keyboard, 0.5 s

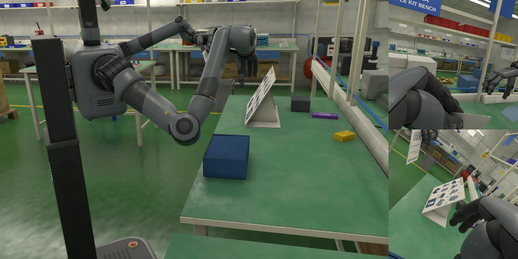R 185 266 1259, 6 97 23, 31 -24 92, 75, tips 16 1 124, 28 92 125, 6 92 125, -17 92 121. L 53 201 1593, 2 58 -82, -93 32 20, 0, tips 17 -40 123, 24 -52 125, 6 -53 124, -13 -52 121. Base. Camera 1413, -1 35 94, 100 2 0

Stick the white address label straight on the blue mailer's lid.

B -42 5 -14.6
